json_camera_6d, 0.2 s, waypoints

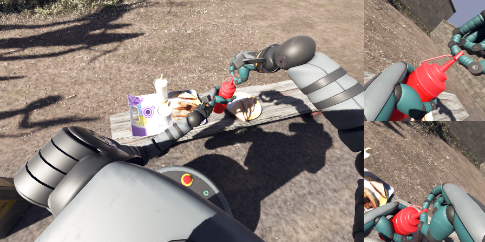R 201 -166 471, -1 36 93, -15 -92 35, 0, tips 17 36 107, 20 54 109, 6 45 63, -10 43 56, -22 42 51. L 225 -122 553, 98 -9 17, 16 87 -46, 23, tips 23 -23 122, 20 -65 124, 4 -58 123, -14 -64 121, -28 -80 110. Camera 786, 0 -51 -86
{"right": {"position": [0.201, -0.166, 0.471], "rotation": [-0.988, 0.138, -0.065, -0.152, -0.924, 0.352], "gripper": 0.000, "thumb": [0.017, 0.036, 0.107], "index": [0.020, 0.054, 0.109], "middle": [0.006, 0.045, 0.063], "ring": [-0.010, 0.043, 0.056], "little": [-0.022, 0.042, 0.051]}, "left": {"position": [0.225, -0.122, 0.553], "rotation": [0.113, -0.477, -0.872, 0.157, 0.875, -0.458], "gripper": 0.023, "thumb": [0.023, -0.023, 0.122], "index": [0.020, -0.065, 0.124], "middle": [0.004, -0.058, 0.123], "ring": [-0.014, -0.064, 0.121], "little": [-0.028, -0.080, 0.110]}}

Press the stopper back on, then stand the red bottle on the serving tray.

{"right": {"position": [0.203, -0.166, 0.470], "rotation": [-0.988, 0.137, -0.065, -0.151, -0.924, 0.352], "gripper": 0.000, "thumb": [0.018, 0.044, 0.103], "index": [0.021, 0.045, 0.104], "middle": [0.006, 0.045, 0.063], "ring": [-0.010, 0.042, 0.056], "little": [-0.021, 0.041, 0.052]}, "left": {"position": [0.225, -0.122, 0.552], "rotation": [0.113, -0.480, -0.870, 0.156, 0.873, -0.462], "gripper": 0.008, "thumb": [0.026, -0.055, 0.111], "index": [0.020, -0.043, 0.117], "middle": [0.005, -0.053, 0.121], "ring": [-0.013, -0.060, 0.120], "little": [-0.027, -0.080, 0.110]}}
